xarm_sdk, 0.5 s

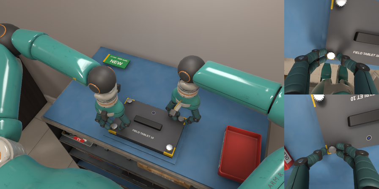R 473 -105 51, -1 0 -100, 17 98 0, 24, tips 0 -21 145, 12 20 146, -12 20 147. L 357 94 51, 1 0 -100, 10 -99 0, 24, tips 0 21 145, 12 -20 146, -12 -20 146. Base. Camera 64 -163 700, 55 27 -79, 41 -91 -4
right.set_servo_cartesian([473.1, -104.7, 51.3, -179.8, -0.5, 170.0])
right.set_gripper_position(160)
right.move_thumb(0.0, -20.7, 145.2)
right.move_index(11.5, 20.1, 146.5)
right.move_middle(-11.5, 20.2, 146.5)
left.set_servo_cartesian([357.3, 94.1, 51.5, 179.9, -0.4, 6.0])
left.set_gripper_position(161)
left.move_thumb(0.0, 21.0, 145.2)
left.move_index(11.5, -19.9, 146.4)
left.move_middle(-11.5, -20.0, 146.5)
base.move(0.0, 0.0, 0.0)

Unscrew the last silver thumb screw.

right.set_servo_cartesian([470.4, -102.4, 51.5, -179.4, 0.2, 103.7])
right.set_gripper_position(163)
right.move_thumb(0.0, -20.1, 145.1)
right.move_index(11.5, 19.6, 146.5)
right.move_middle(-11.5, 20.4, 147.0)
left.set_servo_cartesian([355.1, 95.2, 51.1, 180.3, -0.6, -60.4])
left.set_gripper_position(158)
left.move_thumb(0.0, 20.8, 145.1)
left.move_index(11.5, -20.5, 146.4)
base.move(0.1, 0.1, 0.0)
